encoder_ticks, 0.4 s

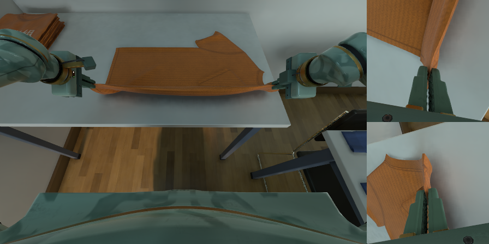R joints 83 73 -79 129 -149 85 -55, 499 -313 104, 49 0 -87, -87 0 -49, 4. L joints 74 71 -68 128 82 -90 -6, 504 311 105, 48 1 -88, -88 0 -48, 5. Torso joints 238. Base. Head 0 63. Camera 173 0 472, 45 0 -89, 0 -100 0
2991,2881,1152,3514,355,3017,1422,4,2889,2856,1276,3500,2983,1023,1980,5,238,0,0,2048,2047,2764

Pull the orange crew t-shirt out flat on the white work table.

2924,2912,1124,3557,307,2974,1477,6,2820,2889,1248,3548,2903,1071,2007,6,238,0,0,2048,2048,2764
